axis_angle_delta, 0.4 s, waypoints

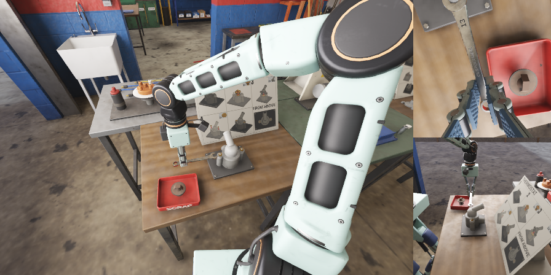R 378 214 967, 0 -1 -100, -97 -23 0, 12. Base. Camera 1 134 1459, 71 -1 -71, -2 -100 0

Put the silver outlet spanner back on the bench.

position: -0.4 0.6 0.4; rotation: 0.40 0.68 0.62 0.1; gripper: 0.0
